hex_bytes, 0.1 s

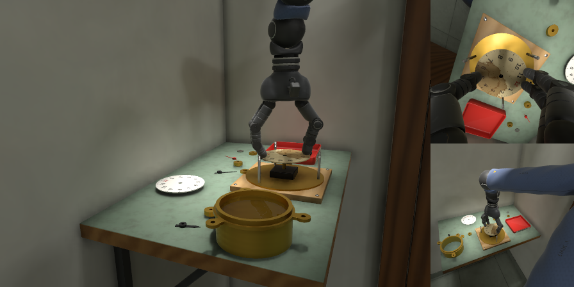R 156 192 734, 0 100 0, -100 0 2, 84, tips 0 -54 176, 15 52 178, -15 52 178. Base. Camera 279, -1 23 97, 100 3 0

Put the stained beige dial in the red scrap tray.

7927E17698018047F28B8800800800800800800800800800800800800
